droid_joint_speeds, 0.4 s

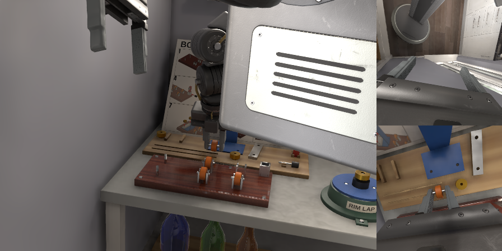R joints 81 38 -124 91 -61 -24 32, 505 -403 907, 13 -30 -95, -92 -40 0, 29. L joints 124 -13 -124 93 -69 59 -162, 393 46 1222, -42 34 -84, -19 88 45, 110. Torso joints 912. Camera -72 497 1358, 56 -75 -35, -79 -61 5

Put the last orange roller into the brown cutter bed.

[0.08, -0.04, -0.07, 0.95, -0.44, -0.32, 0.99, 0.85, 0.00, -0.01, -0.01, -0.02, 0.00, 0.01, -0.02, 0.00, -0.001]
